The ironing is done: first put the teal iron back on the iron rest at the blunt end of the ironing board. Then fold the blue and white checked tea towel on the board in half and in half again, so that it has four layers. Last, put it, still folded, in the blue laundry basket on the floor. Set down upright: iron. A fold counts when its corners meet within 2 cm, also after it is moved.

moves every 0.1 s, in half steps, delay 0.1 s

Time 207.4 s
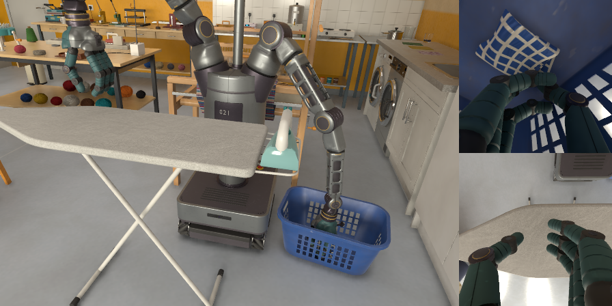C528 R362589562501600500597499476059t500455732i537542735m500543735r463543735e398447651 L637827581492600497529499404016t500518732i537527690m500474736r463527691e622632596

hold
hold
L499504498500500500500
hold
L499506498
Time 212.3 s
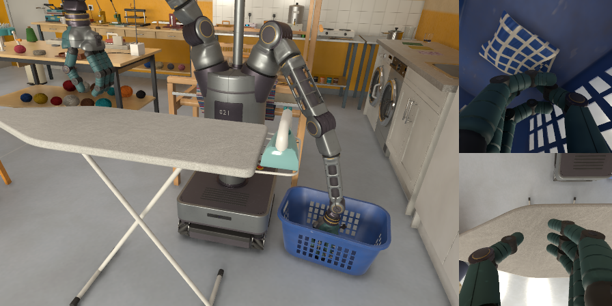C528 R362589562501600500597499476059t500455732i537542735m500543735r463543735e398447651 L637827580489599505528508404014t500516731i537527690m500473738r463527691e613636592

Lm500507501
hold
Lm500507501
Lm500509499
L499498498m500509498
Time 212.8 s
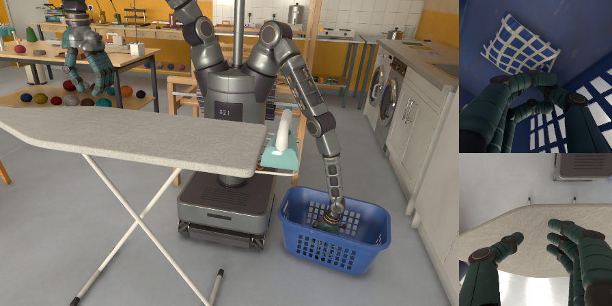C528 R362589562501600500597499476059t500455732i537542735m500543735r463543735e398447651 L637827580489599506528509404012t500517732i537527690m500477740r463527691e613636592

L499486498m500508496
L500472500497500499500m500499498
L499462503m500493499
L499460507497498499500m500493499
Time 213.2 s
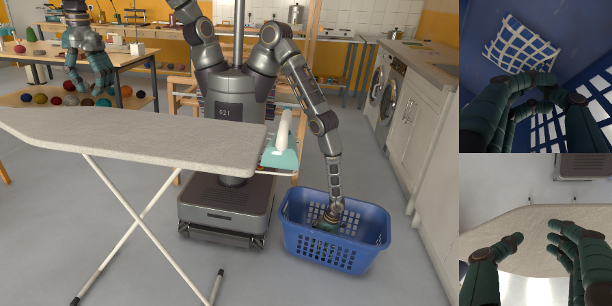C528 R362589562501600501597500476059t500455732i537542735m500543735r463543735e398447651 L637825580490599505528508404004t500517732i537527690m500485737r463527691e616632589

L497466511495498498500m500494499
L497478508497498499500m500495499
Lm500496499
hold
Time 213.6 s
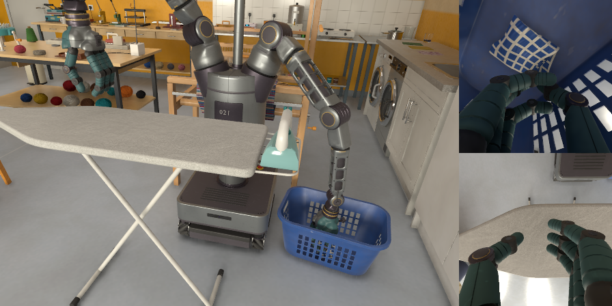C528 R362589562501600501597499476059t500455732i537542735m500543735r463543735e398447651 L637819582492600502529504404013t500518732i537527690m500476736r463527691e625622586

hold
L500496500500500500500t500506500i500491514m500504500r500491513
Lt500512500i500449543m500499500r500449543
Lt500516500i500443541m500493500r500442541
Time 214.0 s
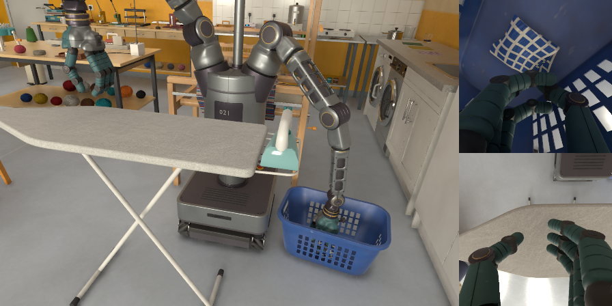C528 R362589562501600501597499476059t500455732i537542735m500543735r463543735e398447651 L636819581491600503529505404015t500519732i537525694m500475735r463525694e625622586

Lt500518500i500452523m500486499r500452523
Lt500518500i500472506m500484500r500473506
Li500484501m500488500r500484501
Lr500491501
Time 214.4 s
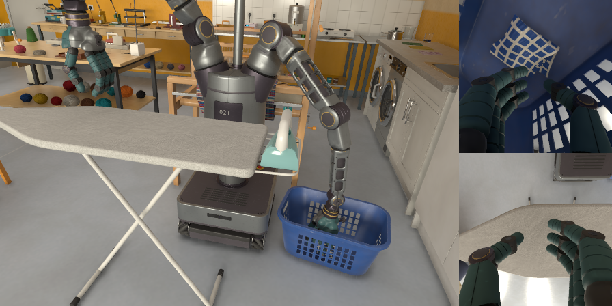C528 R362589562501600501597500476059t500455732i537542735m500543735r463543735e398447651 L636818581491600503529505404051t500541732i537463734m500461734r463464734e625622586

hold
L499498503500498500500
L499498507502492499500
L499498512504486498500
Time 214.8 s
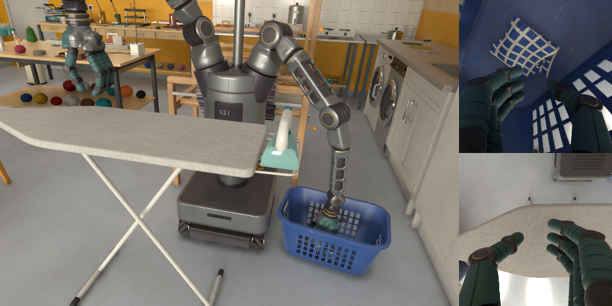C528 R362589562501600501597499476059t500455732i537542735m500543735r463543735e398447651 L636819582491600503530505405059t500545732i537457734m500457735r463458735e624623586

L500498513504484500500
L499498516506482499500
L499498516506482499500
L498498514506480499500
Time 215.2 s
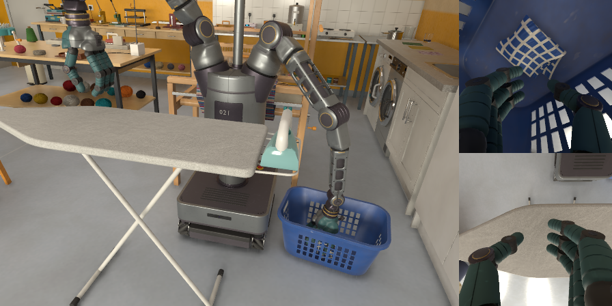C528 R362589562501600501597500476059t500455732i537542735m500543735r463543735e398447651 L636819585491599505541509409060t500545732i537457734m500457735r463458735e622623584

L500498513506480499500
L500498513506480499500
L499498516506482499500
L498498517506482499500
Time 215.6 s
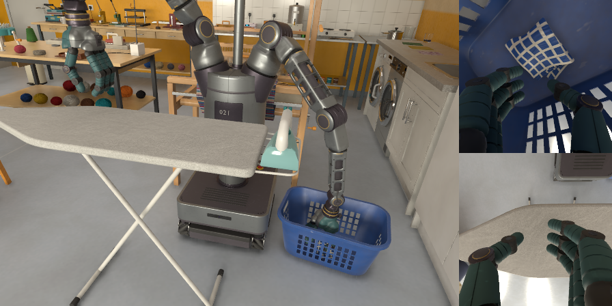C528 R362589562501600500597500476059t500455732i537542735m500543735r463543735e398447651 L636819587490599508552512415060t500545732i537457734m500457735r463458735e620624583

L499498516505482497500
L498502514505484497500
L499510512506488499500
L499516507504492500500
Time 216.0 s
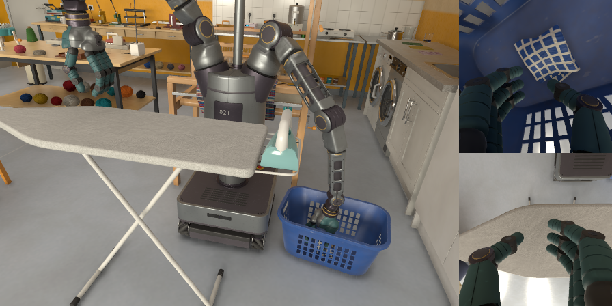C528 R362589562501600500597500476059t500455732i537542735m500543735r463543735e398447651 L636820591490599511563515424060t500545732i537457734m500457735r463458735e616627583

L501520502
L500518500
L498512501
hold
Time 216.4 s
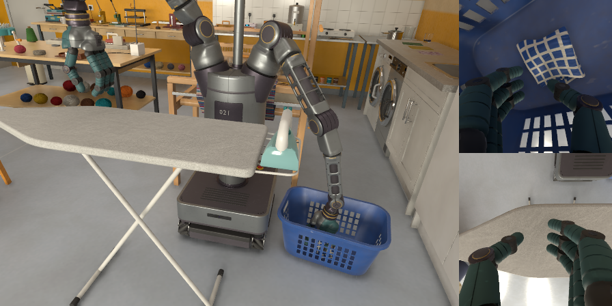C528 R362589562501600500597499476059t500455732i537542735m500543735r463543735e398447651 L636824591489599512565516426060t500545732i537457734m500457735r463458735e612632586

hold
hold
L500498500
L501502502
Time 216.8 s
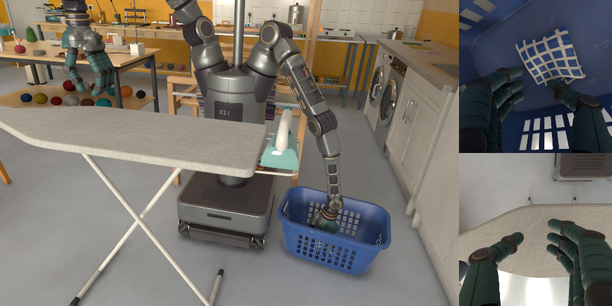C528 R362589562501600501597499476059t500455732i537542735m500543735r463543735e398447651 L636824591490599512565516426060t500545732i537457734m500457735r463458735e612632586

L499506503
L500506504
L499504503
L499502503
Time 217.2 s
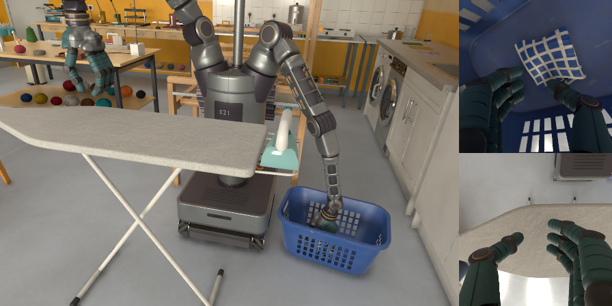C528 R362589562501600500597499476059t500455732i537542735m500543735r463543735e398447651 L636825591490599511565515426059t500544731i537457734m500457735r463458735e611633587

Lt500502501
hold
Lt500503501
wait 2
Lt500504501
L500500500
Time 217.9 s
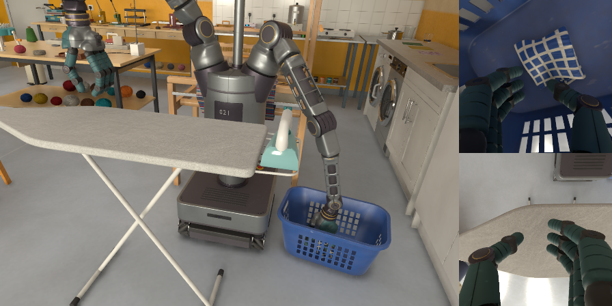C528 R362589562501600500597499476059t500455732i537542735m500543735r463543735e398447651 L636825591491599511565514426058t500544731i537457734m500457735r463458735e612633587

L502500495502498504500t500504502
L504500491
L506500490502500504500t500505502
L504502491t500506502
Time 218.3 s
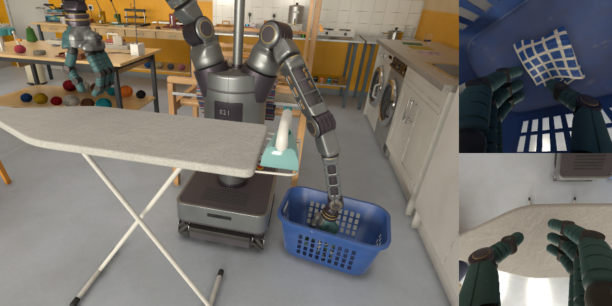C528 R362589562501600500597499476059t500455732i537542735m500543735r463543735e398447651 L637825590489599511566516426057t500543731i537457734m500457735r463458735e611634588

L504502491t500507502
Lt500508502
Lt500509502
Lt500509502
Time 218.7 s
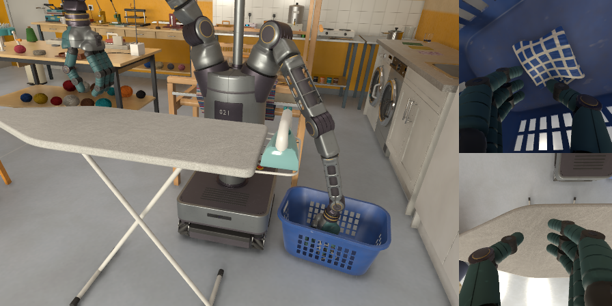C528 R362589562501600500597499476059t500455732i537542735m500543735r463543735e398447651 L638825589489599512565516426057t500542731i537457734m500457735r463458735e610635588

Lt500510502
Lt500510502
L502500499t500510502
L505498502t500510502
L513498503
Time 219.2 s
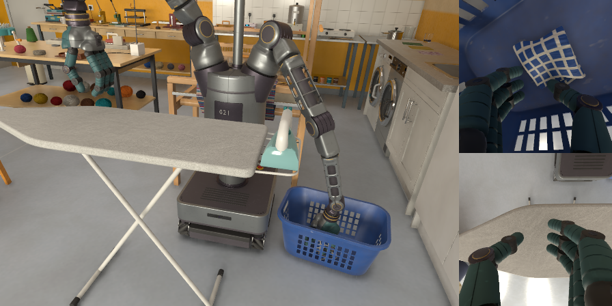C528 R362589562501600500597499476059t500455732i537542735m500543735r463543735e398447651 L638825589490599511565515426059t500544732i537457734m500457735r463458735e610634588

L516498505t500508502
L519498506
L522500507t500505501
L524500508t500504501
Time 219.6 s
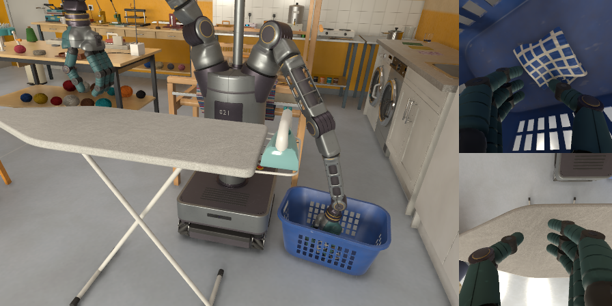C528 R362589562501600501597499476059t500455732i537542735m500543735r463543735e398447651 L640825589489599511565516426063t500549733i537457734m500457735r463458735e612635590

L524500508t500503501
L522500509t500503501
L522498507t500502501
L516498505t500501500
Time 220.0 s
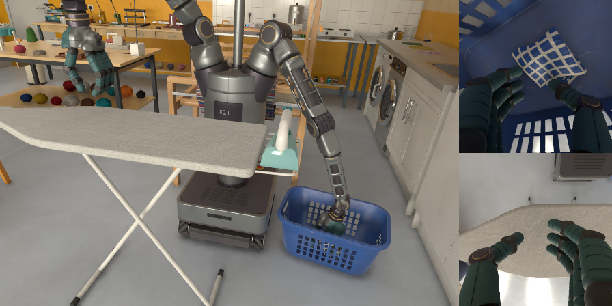C528 R362589562501600500597499476059t500455732i537542735m500543735r463543735e398447651 L646825590489599511565516426063t500549733i537457734m500457735r463458735e613637594

L512498505
Lt500501500
L502498504t500501500
L499498503t500499500
